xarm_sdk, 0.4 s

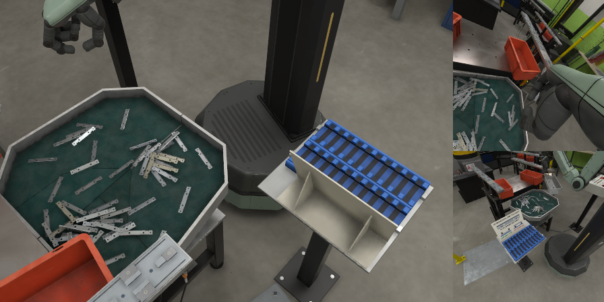R 583 141 382, 0 0 -100, 97 -25 0, 5, tips 22 39 129, 24 74 130, 8 52 90, -14 48 80. Base. Camera 620 924 1010, -26 -52 -81, -89 45 -1
arm.set_servo_cartesian([582.6, 140.6, 381.8, 180.0, -0.1, 75.7])
arm.set_gripper_position(39)
arm.move_thumb(22.5, 38.8, 128.7)
arm.move_index(23.9, 74.1, 130.3)
arm.move_middle(8.0, 52.4, 89.7)
arm.move_ring(-13.5, 48.4, 79.5)
base.move(0.0, 0.0, 0.0)

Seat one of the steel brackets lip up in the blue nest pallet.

arm.set_servo_cartesian([582.3, 140.9, 366.3, 180.0, -0.1, 75.7])
arm.set_gripper_position(41)
arm.move_thumb(22.6, 38.8, 128.7)
arm.move_index(23.8, 74.2, 130.4)
arm.move_middle(8.0, 52.3, 90.4)
arm.move_ring(-12.9, 48.4, 79.7)
